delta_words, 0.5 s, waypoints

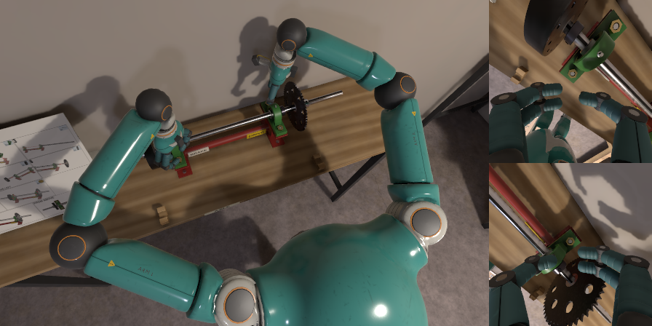R 97 685 566, -9 99 8, 25 -6 97, 28, tips 0 -27 130, 12 18 130, -12 17 130. L -182 695 343, 0 100 1, 53 -1 85, 22, tips 0 20 130, 12 -19 130, -12 -19 130. Base. Camera 841, 1 91 42, 100 -1 0

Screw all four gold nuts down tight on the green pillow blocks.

R left 15 down 8 away 20 tipaway 1 cw 13 tipleft 3 close 5t500507499i500502500m500502500 L right 0t500500500i500500500m500500500 B500500500
